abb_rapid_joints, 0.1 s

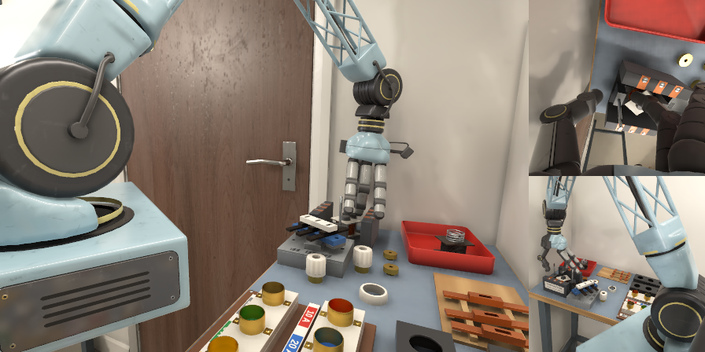R joints -23 32 -23 108 20 49 125, 663 70 77, -8 5 -100, -72 -69 3, 48, tips 0 -36 176, 30 124 157, 0 34 178, -30 124 158. Torso joints 480. Camera 88 -397 264, 53 83 -17, 84 -54 0
MoveAbsJ [-23.1,32.4,-23.1,107.8,20.4,48.5,124.8], vmax, fine, tool0;
g_MoveTo 47.5;
Set_thumb [0.0,-36.4,175.6];
Set_index [30.3,124.4,157.4];
Set_middle [0.0,34.5,178.0];
Set_ring [-30.3,124.1,157.6];
Set_torso [479.9];

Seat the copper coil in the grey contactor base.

MoveAbsJ [-23.0,32.9,-22.8,108.1,20.7,47.6,124.3], vmax, fine, tool0;
Set_thumb [0.0,-35.7,175.9];
Set_index [30.3,124.7,157.2];
Set_middle [0.0,34.4,178.1];
Set_ring [-30.3,124.3,157.7];
